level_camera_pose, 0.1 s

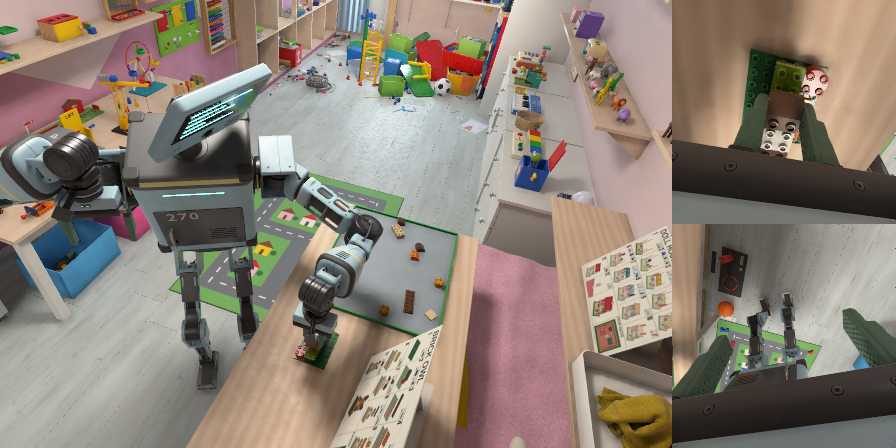R -468 656 674, 0 100 0, -98 0 -19, 110. L 15 1004 662, 1 100 2, -94 0 34, 31. Base. Camera 1081, 5 65 76, 100 -8 0
R383664418500600500402500481110 L504751415501600502406500534031 B500500500

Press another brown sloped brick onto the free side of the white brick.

L504751415501600502406500534000
